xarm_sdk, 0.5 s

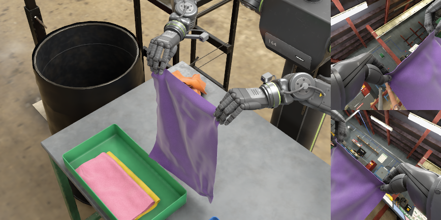R 644 -68 1227, 66 28 -70, 64 28 72, 0, tips 11 34 105, 18 43 106, 3 40 107, -11 38 103, -23 40 92. L 643 151 1225, 66 -30 -69, -63 27 -72, 0, tips 12 -33 105, 17 -42 106, 4 -40 106, -10 -38 102, -23 -40 92. Base. Camera 1194 598 1975, -45 -53 -72, -75 66 -1
right.set_servo_cartesian([643.8, -67.6, 1227.2, 134.3, 0.2, 113.6])
right.set_gripper_position(0)
right.move_thumb(11.4, 33.5, 105.3)
right.move_index(17.5, 43.4, 105.9)
right.move_middle(2.7, 40.4, 106.5)
right.move_ring(-10.7, 38.2, 102.6)
right.move_little(-23.2, 40.0, 91.7)
left.set_servo_cartesian([642.9, 151.3, 1225.1, -133.7, -0.6, -114.1])
left.set_gripper_position(0)
left.move_thumb(12.3, -33.0, 104.7)
left.move_index(16.9, -42.4, 105.6)
left.move_middle(3.6, -40.2, 106.1)
left.move_ring(-10.0, -37.8, 102.3)
left.move_little(-22.7, -39.6, 91.9)
base.move(0.0, 0.0, 0.0)

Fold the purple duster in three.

right.set_servo_cartesian([643.9, -67.5, 1227.0, 134.3, 0.1, 113.8])
right.move_thumb(14.3, 53.8, 97.1)
right.move_index(16.4, 31.3, 100.8)
right.move_middle(3.8, 32.9, 102.0)
right.move_ring(-10.7, 38.6, 102.5)
right.move_little(-23.3, 40.7, 91.7)
left.set_servo_cartesian([642.8, 152.4, 1227.3, -133.9, -0.1, -114.4])
left.move_thumb(14.1, -51.2, 97.3)
left.move_index(16.4, -31.8, 101.7)
left.move_middle(3.9, -34.1, 103.0)
left.move_ring(-10.5, -38.2, 102.2)
left.move_little(-23.1, -40.4, 91.9)
